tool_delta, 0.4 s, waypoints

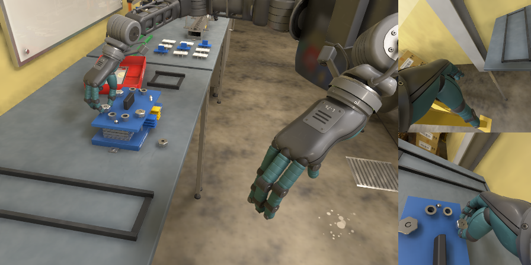R -252 443 778, 1 100 0, -64 1 -77, 20, tips 14 30 124, 25 66 125, 5 64 124, -10 42 56. L 146 304 325, 0 100 0, 85 0 53, 96, tips 15 12 123, 21 -106 124, 4 -106 125, -12 -107 122. Base. Camera 533, 3 56 83, 100 -5 0

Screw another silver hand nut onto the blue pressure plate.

R501501502501500578485t505524491i497486496m500491496r500501499 L500500500 B500500500
